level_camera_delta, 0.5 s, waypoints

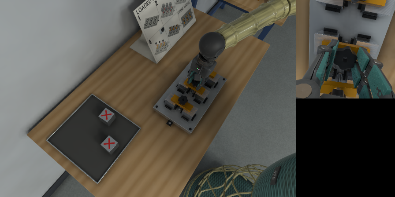R 234 753 490, 1 100 0, -73 1 68, 37. Base. Camera 855, 2 88 47, 100 -2 0

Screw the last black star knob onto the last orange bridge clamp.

R502500499500616500488 B500500500
